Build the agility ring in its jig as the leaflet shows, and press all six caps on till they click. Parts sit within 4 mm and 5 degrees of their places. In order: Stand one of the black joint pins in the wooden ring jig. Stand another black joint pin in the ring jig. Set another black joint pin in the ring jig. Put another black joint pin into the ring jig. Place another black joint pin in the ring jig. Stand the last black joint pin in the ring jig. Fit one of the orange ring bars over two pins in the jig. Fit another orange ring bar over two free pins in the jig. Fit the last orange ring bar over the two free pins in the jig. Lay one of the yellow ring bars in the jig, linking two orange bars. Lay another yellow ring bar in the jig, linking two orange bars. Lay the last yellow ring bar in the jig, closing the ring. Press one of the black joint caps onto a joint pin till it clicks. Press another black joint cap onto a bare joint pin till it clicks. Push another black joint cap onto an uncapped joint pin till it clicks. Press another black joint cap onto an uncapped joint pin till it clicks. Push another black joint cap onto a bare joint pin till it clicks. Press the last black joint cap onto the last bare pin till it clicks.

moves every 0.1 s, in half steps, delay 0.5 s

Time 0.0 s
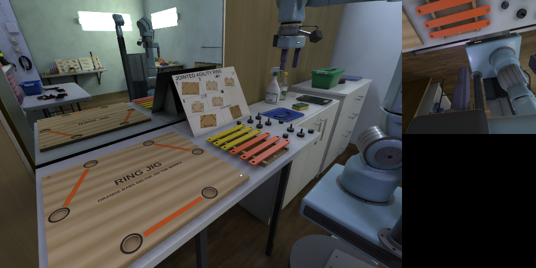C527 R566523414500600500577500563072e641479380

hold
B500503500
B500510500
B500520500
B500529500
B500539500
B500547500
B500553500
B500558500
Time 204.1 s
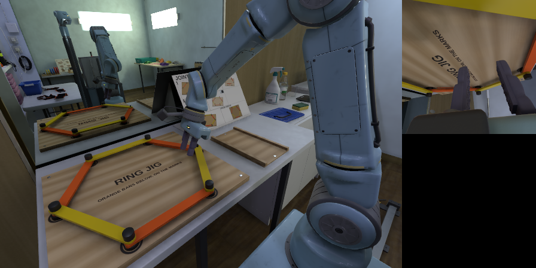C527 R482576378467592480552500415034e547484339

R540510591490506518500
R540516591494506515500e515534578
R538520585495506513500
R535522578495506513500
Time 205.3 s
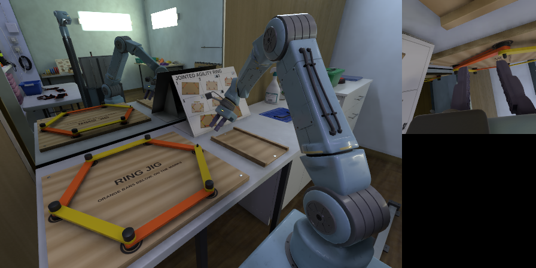C527 R507583433437572471541500409034e552501380

hold
hold
hold
B500498500
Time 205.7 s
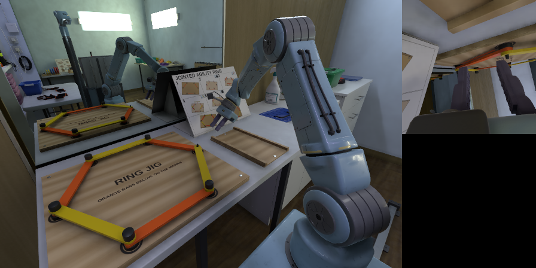C527 R507583433437572472541500409034e552501380

B500492500
B500483500
B500475500
B500467500
B500459500
B500452500
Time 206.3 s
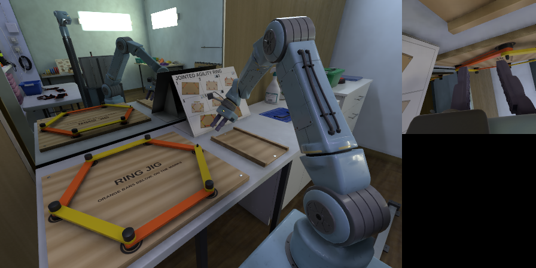C527 R508584434437572472541500409034e553501381

B500447500
B500442500
B500439500
B501436500
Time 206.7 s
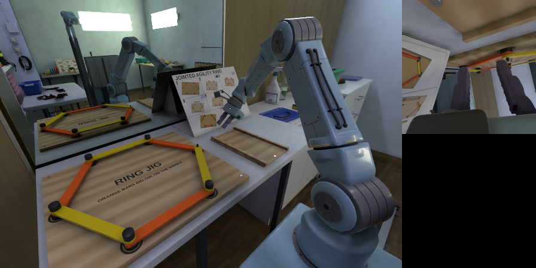C527 R519584443437572472541500409034e564501390

B501432500
B500431500
B500432500
B500433500
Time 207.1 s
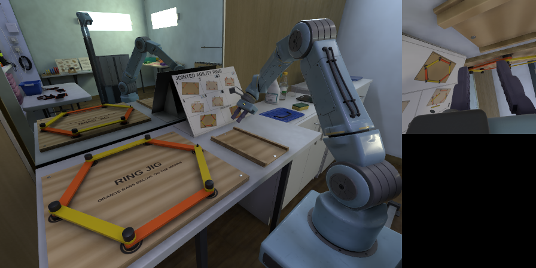C527 R538584459437572472541500409034e583501405

B500437500
B500440500
B500443500
B501448500
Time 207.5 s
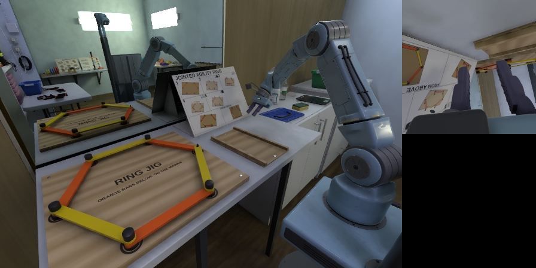C527 R561583478437572472541500409034e606501424

B501456500
B500462500
B499470500
B500478500
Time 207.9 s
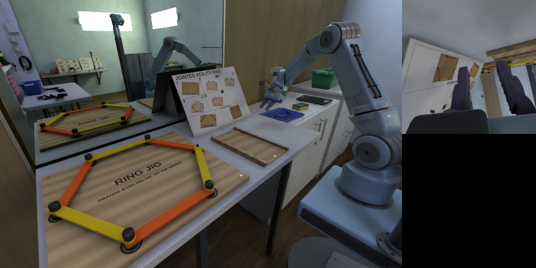C527 R579584492437572472541500409034e622501437

B501487500
B500494500
R499500497
hold
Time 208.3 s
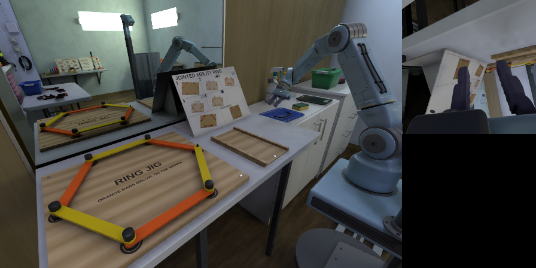C527 R595584505437572472541500409034e640501452

hold
hold
hold
R482502516
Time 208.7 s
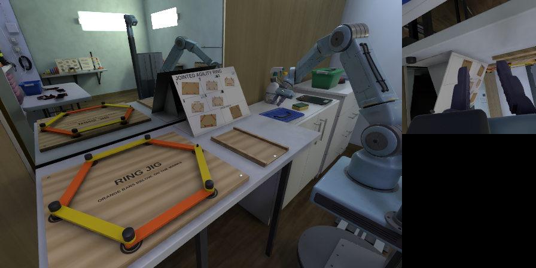C527 R598584507437572472541500409034e642501454

R464504535
R444508550
R436506560
R428508567
R425510568
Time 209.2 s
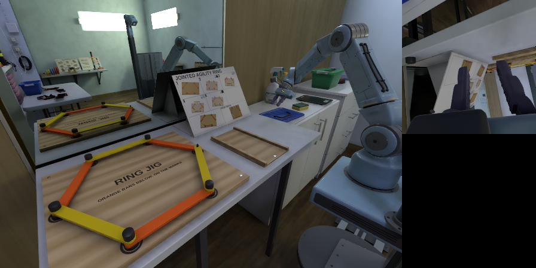C527 R597584508437572472541500409034e642502455

R426510567
R432510563
R439508557
R447508549
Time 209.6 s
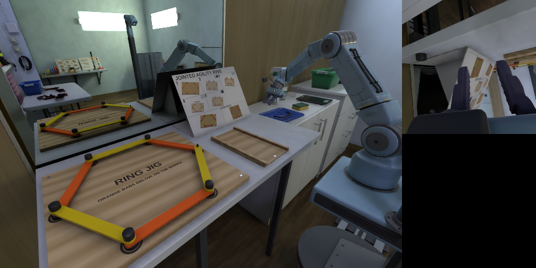C527 R585585519437572471541500409034e634512464

R458506537
R472506525
R486502513
hold
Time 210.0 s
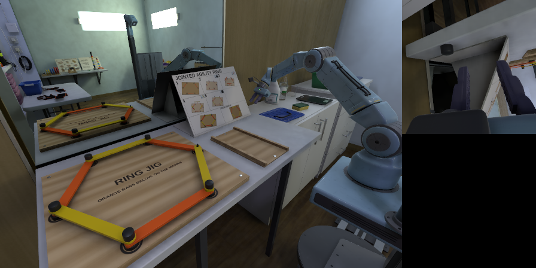C527 R570587533437572471541499409034e626529474

hold
hold
hold
hold
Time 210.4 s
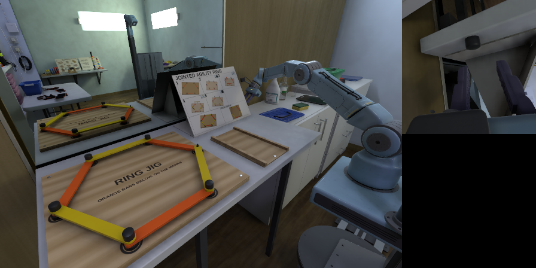C527 R562588540437572471541500409034e623538478

hold
R498498499
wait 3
R491510496
R482522492
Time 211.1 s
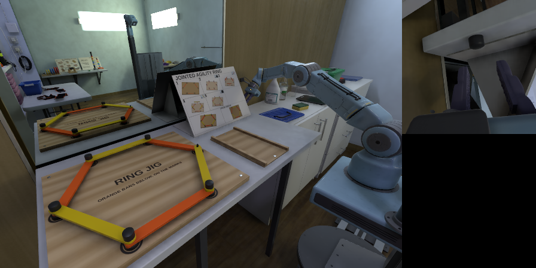C527 R561588540437572472541500409034e623539479

R478528491
R480526491
R483524493
R490524493
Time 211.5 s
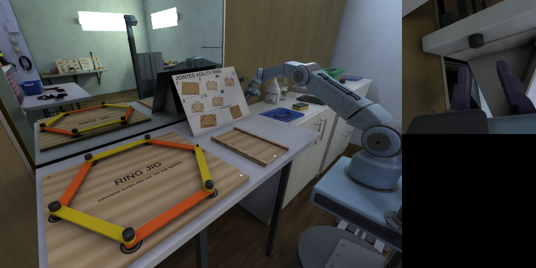C527 R561589540437572472541500409034e622539479

R496524494
R500518496
R501510498
hold
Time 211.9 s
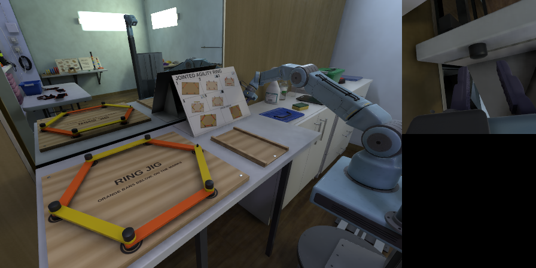C527 R556595538437572472541500409034e619541478

hold
R500500500500500500466
hold
R501500498
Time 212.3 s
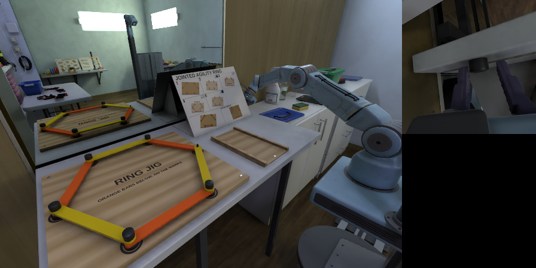C527 R556598537437572472541500409034e619541478

hold
hold
hold
hold
hold
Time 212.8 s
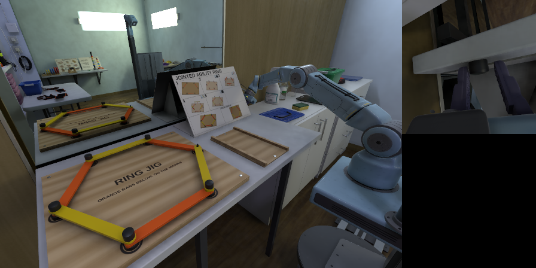C527 R556599537437572472541500409026e619541478

R500492500
R504482502
R517470505
R534464506
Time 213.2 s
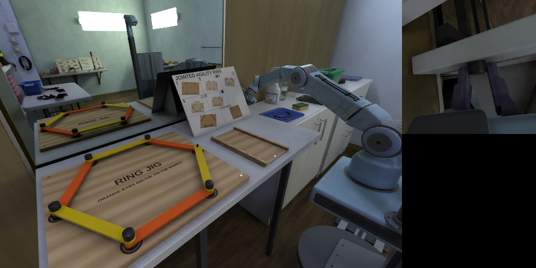C527 R556599537437572472541500409022e619541478

R557464487
R573466461
R576472439
R574482427
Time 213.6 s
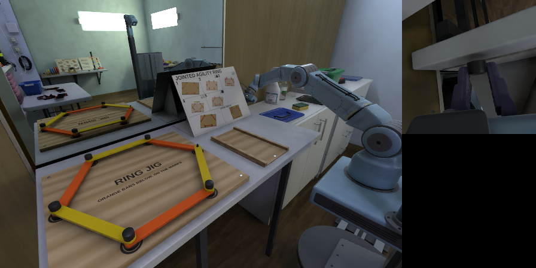C527 R557595537437572472541500409022e620539478

R561484417
R546482407
R521482400
R498484397
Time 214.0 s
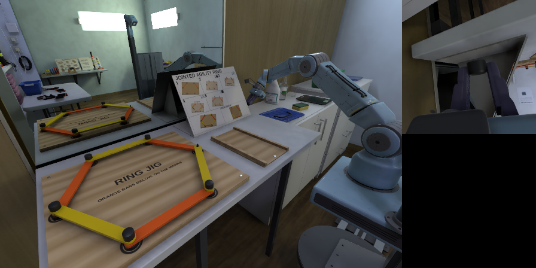C527 R570588532436572472540501409022e626528474

R476486398
R458488404
R446488412500498500500
R438490415
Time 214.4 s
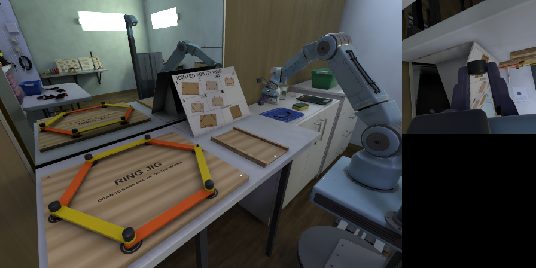C527 R581585514436572472540501409022e634509461

R433490417500498500500
R431490423
R428492424
R428492424500498500500
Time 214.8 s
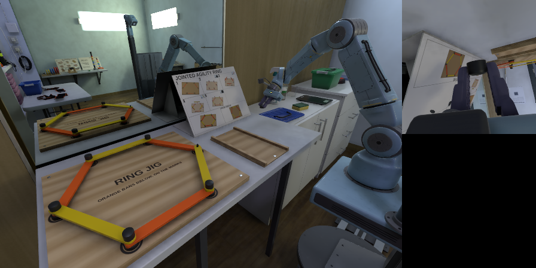C527 R575582493437572472541500409022e634498446

R427492426
R427492426
R427492426
R425490425500498500500
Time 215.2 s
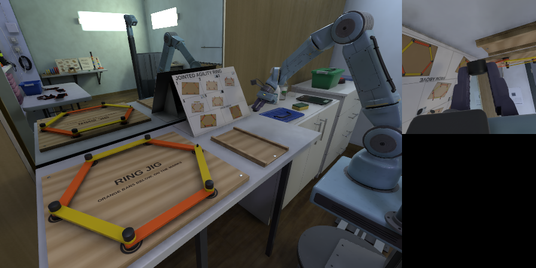C527 R558579473437572471542500409022e629493434

R427490426
R429492427
R427494426
R426498428499498502500
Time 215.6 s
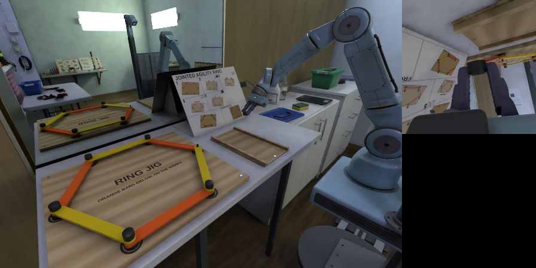C527 R544578458437572471543500410022e625492428

R426502428
R426504428
R426508428500500500500
R426510428
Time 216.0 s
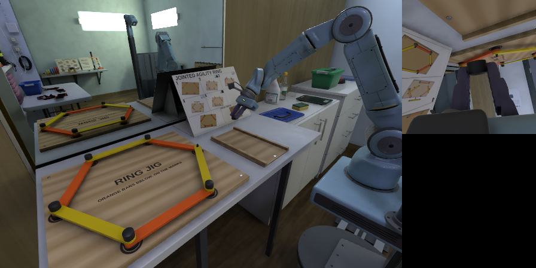C527 R526576440438572470543500410022e617493421

R433512437
R441512445
R456510460
R472506473
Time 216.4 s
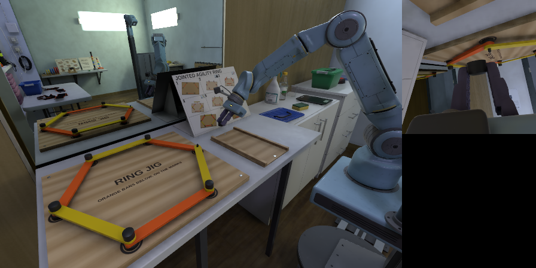C527 R511577426438572469544500410022e610496417

R486504487
hold
hold
hold
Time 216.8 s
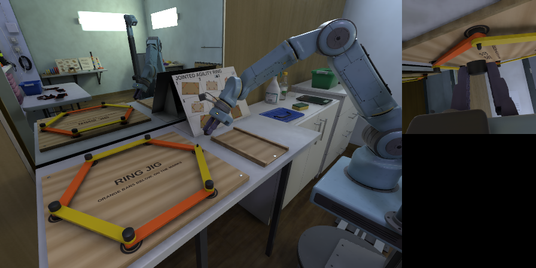C527 R497579412438572469544500410022e599501411

R488508493
R475516487
R471520486
R479516489
R490516493
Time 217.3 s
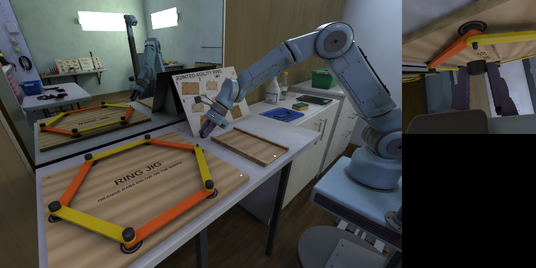C527 R495580410438572469544500410022e597503409

R496518498
R499516502
R500518500
R501522498
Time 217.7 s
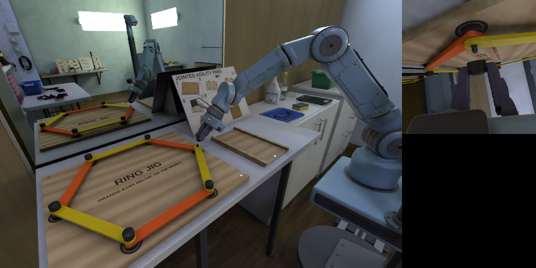C527 R490583407438572469544500410022e592507408

R500522500
R500518500
hold
R500508500
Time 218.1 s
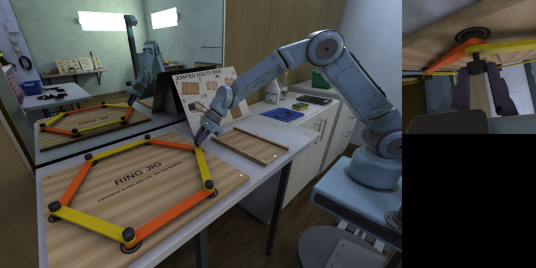C527 R489586407438572469544500410022e591508409

R500500500
R500498500
hold
hold
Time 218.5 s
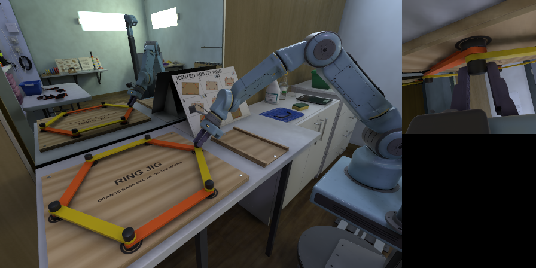C527 R489588407437571469544500410022e590509410

hold
R500498500500500500512
hold
R500500500
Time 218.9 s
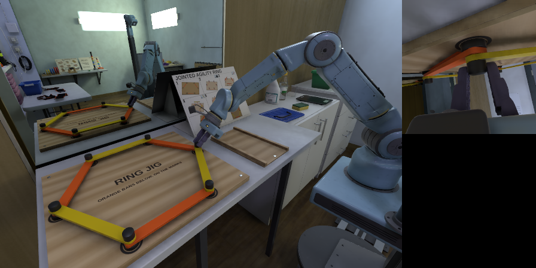C527 R489588407438572469544500410022e590509409

hold
R500500500
R498492504
R498484506
R498472504
